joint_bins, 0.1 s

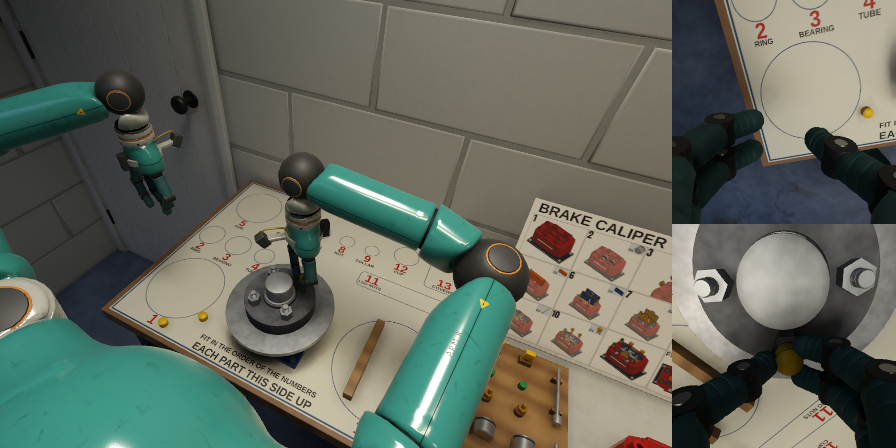R joints 122 43 -68 105 103 -97 46, 425 0 148, -1 -1 -100, 71 70 -1, 8, tips 0 -12 145, 12 14 146, -12 12 146. L joints 117 100 -65 116 -67 102 -58, 415 332 210, 0 0 -100, -26 -96 0, 28, tips 0 23 146, 12 -22 147, -12 -22 147. Torso joints 376. Base. Camera 21 -227 710, 68 28 -67, 42 -91 5

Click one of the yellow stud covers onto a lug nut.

127 128 127 129 127 129 128 0 128 128 128 128 128 128 128 128 128 128 128 128 128 128 128 128 56 128 128 128 128 128 128 128 128 128 128 128 128 128
